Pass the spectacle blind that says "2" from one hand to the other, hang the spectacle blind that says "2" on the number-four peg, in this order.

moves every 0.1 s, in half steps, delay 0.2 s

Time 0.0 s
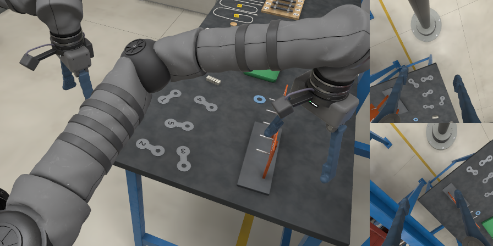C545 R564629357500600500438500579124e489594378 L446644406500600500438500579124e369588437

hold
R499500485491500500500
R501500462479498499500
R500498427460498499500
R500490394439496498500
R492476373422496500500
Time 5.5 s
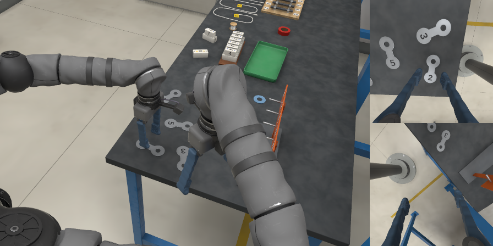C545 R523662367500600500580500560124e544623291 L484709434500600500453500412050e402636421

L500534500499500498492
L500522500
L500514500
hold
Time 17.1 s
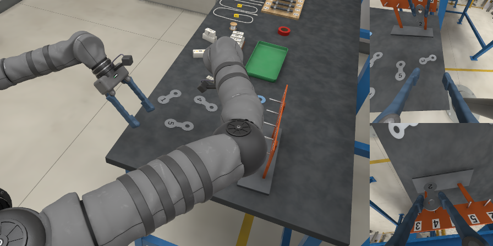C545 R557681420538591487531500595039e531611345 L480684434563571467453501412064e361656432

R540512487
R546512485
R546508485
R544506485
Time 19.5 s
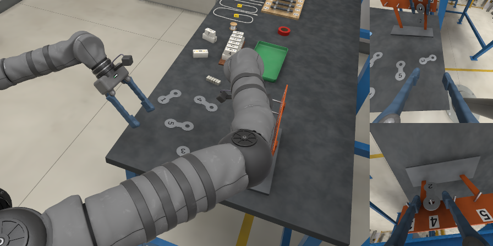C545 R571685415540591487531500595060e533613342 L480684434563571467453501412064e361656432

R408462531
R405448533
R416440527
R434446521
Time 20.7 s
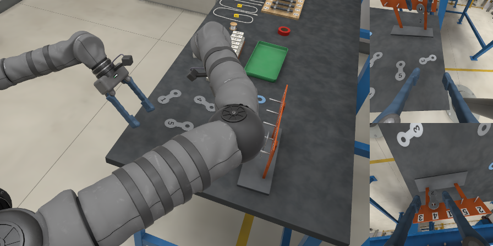C545 R550672422540591487531500595060e529605347 L480684434563571467453501412064e361656432

hold
hold
hold
hold
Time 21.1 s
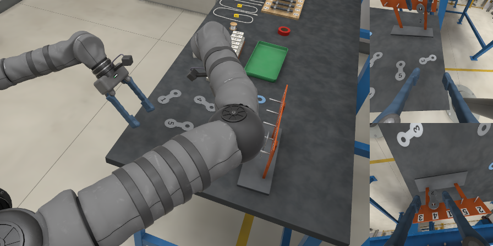C545 R550672422540591487531500595060e529605347 L480684434563571467453501412064e361656432

hold
hold
hold
hold
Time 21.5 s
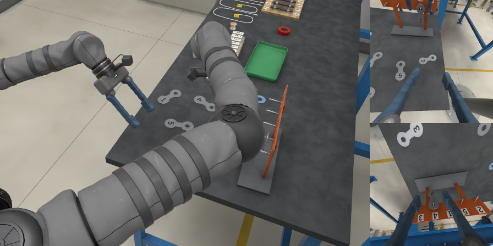C545 R550672422540591487531500595060e529605347 L480684434563571467453501412064e361656432

done
